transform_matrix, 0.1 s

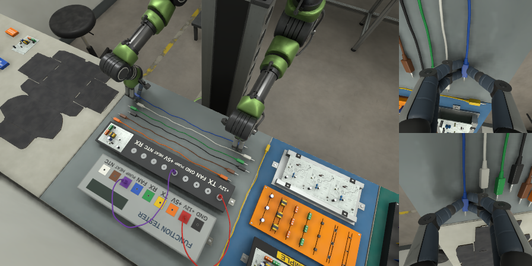R 262 -275 16, 10 -9 -99, 99 -1 10, 5, tips 0 -12 143, 12 11 146, -12 10 146. L 261 227 16, 10 9 -99, -100 -1 -10, 5, tips 0 10 143, 12 -12 145, -12 -12 146. Base. Camera 612 238 796, -37 -21 -91, -47 88 -1
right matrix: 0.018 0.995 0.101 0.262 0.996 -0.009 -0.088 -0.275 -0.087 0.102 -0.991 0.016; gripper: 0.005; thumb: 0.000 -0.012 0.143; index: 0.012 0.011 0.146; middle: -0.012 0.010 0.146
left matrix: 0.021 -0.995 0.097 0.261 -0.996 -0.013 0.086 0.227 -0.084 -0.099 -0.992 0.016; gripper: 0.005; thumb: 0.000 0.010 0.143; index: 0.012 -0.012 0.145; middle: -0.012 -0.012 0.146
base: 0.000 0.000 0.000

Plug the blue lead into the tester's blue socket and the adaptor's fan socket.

right matrix: 0.018 0.994 0.104 0.264 0.996 -0.009 -0.089 -0.274 -0.088 0.106 -0.991 0.023; gripper: 0.000; thumb: 0.000 0.018 0.124; index: 0.012 -0.015 0.131; middle: -0.012 -0.016 0.131
left matrix: 0.026 -0.994 0.106 0.263 -0.996 -0.017 0.087 0.225 -0.085 -0.108 -0.991 0.024; gripper: 0.000; thumb: 0.000 -0.020 0.124; index: 0.012 0.014 0.132; middle: -0.012 0.014 0.132
